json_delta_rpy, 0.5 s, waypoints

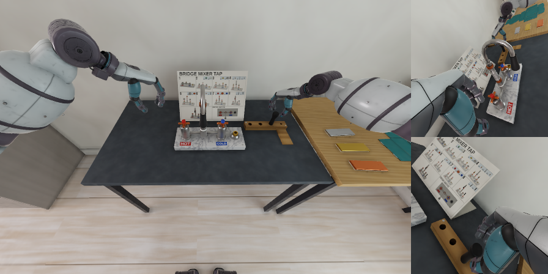R 819 -407 912, 0 0 -100, 91 41 0, 46, tips 21 25 153, 33 91 155, 9 92 155. L 645 212 1084, 0 0 -100, -71 70 0, 40, tips 21 -28 153, 34 -88 155, 9 -88 155. Base. Head 0 50. Camera 204 0 1413, 64 0 -77, 0 -100 0

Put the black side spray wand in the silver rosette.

{"right": {"position": {"x": -0.2, "y": 0.0, "z": -51.9}, "thumb": {"thumb_x": 0.1, "thumb_y": -0.3, "thumb_z": 0.0}, "index": {"index_x": 0.0, "index_y": 0.1, "index_z": 0.0}, "middle": {"middle_x": 0.0, "middle_y": 0.1, "middle_z": 0.0}}, "left": {"position": {"x": 0.2, "y": 0.0, "z": 0.0}, "grip": 0.34, "thumb": {"thumb_x": 0.1, "thumb_y": 0.5, "thumb_z": -0.2}, "index": {"index_x": 0.0, "index_y": -0.1, "index_z": 0.0}, "middle": {"middle_x": 0.0, "middle_y": -0.1, "middle_z": 0.0}}, "base": {"forward": 0.0, "left": 0.1, "turn_left": 0.0}}
